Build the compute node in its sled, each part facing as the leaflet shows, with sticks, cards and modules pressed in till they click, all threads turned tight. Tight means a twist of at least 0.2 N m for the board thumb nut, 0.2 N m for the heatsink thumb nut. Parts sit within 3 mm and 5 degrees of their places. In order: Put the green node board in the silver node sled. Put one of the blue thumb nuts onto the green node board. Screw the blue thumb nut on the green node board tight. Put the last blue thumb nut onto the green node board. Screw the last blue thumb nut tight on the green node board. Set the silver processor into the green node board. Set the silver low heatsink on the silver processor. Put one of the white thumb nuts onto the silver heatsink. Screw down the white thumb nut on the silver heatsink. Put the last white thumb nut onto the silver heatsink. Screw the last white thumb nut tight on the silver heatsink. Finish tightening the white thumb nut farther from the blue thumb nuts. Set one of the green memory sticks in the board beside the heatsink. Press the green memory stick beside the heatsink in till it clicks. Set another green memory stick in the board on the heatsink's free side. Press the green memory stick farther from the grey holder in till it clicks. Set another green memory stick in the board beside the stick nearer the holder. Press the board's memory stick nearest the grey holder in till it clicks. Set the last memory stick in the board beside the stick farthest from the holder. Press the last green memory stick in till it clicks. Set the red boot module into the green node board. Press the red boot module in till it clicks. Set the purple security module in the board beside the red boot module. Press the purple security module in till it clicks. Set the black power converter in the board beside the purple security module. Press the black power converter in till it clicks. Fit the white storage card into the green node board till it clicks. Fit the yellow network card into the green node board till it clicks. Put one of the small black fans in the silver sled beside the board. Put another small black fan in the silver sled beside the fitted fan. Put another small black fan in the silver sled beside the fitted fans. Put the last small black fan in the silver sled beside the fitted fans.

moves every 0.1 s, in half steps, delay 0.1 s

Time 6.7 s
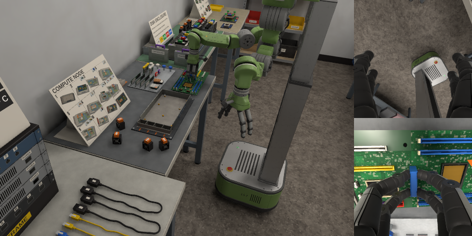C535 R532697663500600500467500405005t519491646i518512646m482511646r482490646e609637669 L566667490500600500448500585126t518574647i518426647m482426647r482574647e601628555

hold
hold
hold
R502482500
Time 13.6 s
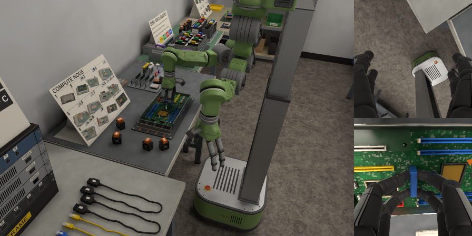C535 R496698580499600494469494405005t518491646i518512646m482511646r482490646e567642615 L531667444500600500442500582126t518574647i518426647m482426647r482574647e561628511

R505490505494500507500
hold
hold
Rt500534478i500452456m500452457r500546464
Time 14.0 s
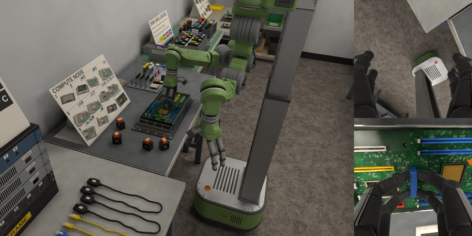C535 R496697581494599491470490405005t518491646i518511646m482511646r482490646e571644617 L532667444500600500442500581126t518574647i518426647m482426647r482574647e561628511

hold
hold
R502496500500502498500
R502500500501502494500
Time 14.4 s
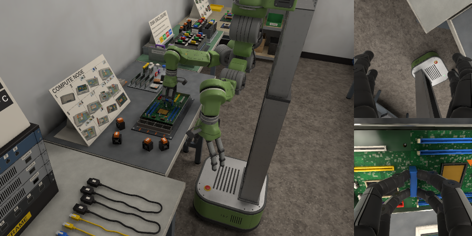C535 R496697581494599491470490405005t518491646i518511646m482511646r482490646e571644617 L531667444500600500442500582126t518574647i518426647m482426647r482574647e561628511

R502506500501502494500
R502510502
R502510502
R504510503
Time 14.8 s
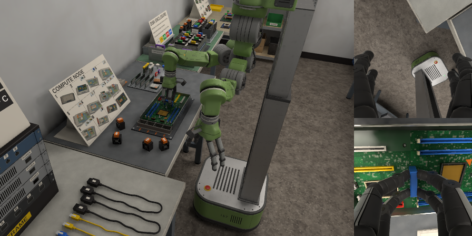C535 R496698581498600493468493406005t518491646i518511646m482511646r482490646e568643616 L531667444500600500442500581126t518574647i518426647m482426647r482574647e561628511

hold
R502498502
hold
hold
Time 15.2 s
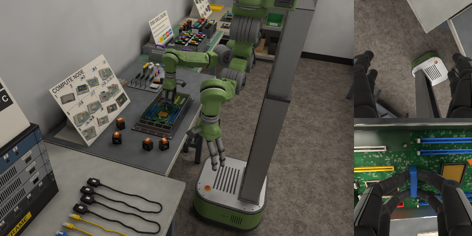C535 R496700581498600493468493405005t518491646i518511646m482511646r482490646e569643616 L531667444500600500442500581126t518574647i518426647m482426647r482574647e561628511

R502498502500500500500t500526485i500459469m500460470r500537476
Rt500509496i500484493m500484493r500514494
Rt500499500i500500501m500500501r500500501
Rt500499500i500501500m500501500r500499500
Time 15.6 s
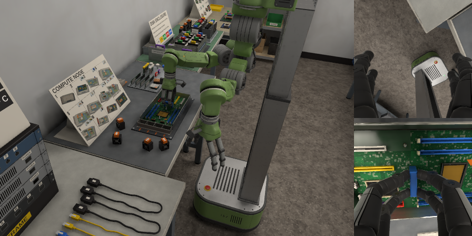C535 R496700581498600493468493405006t518490646i518512646m482511646r482490646e568643615 L531667444500600500442500581126t518574647i518426647m482426647r482574647e561628511

Rt500498500i500501500m500501500r500499500
Rt500498500i500501499m500501499r500499499
Rt500494500i500504499m500504499r500494500
R504500501t500491500i500509499m500509499r500489500
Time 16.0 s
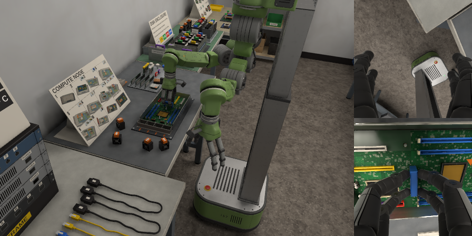C535 R496700581498600493468493406011t518488646i518515647m482514647r482488646e568643616 L531667444500600500442500582126t518574647i518426647m482426647r482574647e561628511

hold
Ri500505500m500505500r500494500
Rt500498500i500501501r500498500
hold
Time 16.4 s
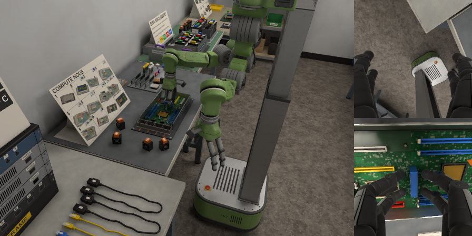C535 R496700581498600493468493406028t518479646i518523646m482522646r482478646e568643616 L531667444500600500442500582126t518574647i518426647m482426647r482574647e561628511

R502496500
R502482500
R502466502
R502458502
R504462501
